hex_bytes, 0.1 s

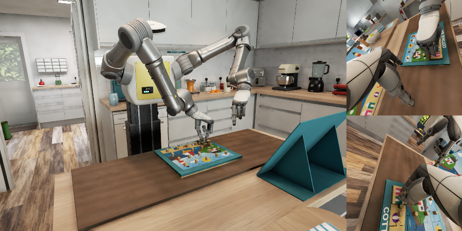R 145 355 968, 1 100 0, 99 -1 10, 0, tips 16 38 135, 17 61 136, 7 47 72, -11 45 65. L 306 271 975, 0 100 0, 45 0 89, 73, tips 9 10 133, 16 -112 134, 7 -47 80, -10 -44 71. Base. Camera 412, -1 24 97, 100 3 0

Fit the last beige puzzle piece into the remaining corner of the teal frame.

7FA7FD809800800800FFB8008008008008008008008008008008008008008008008008008004B7800800800800800800800800800800800800800800800
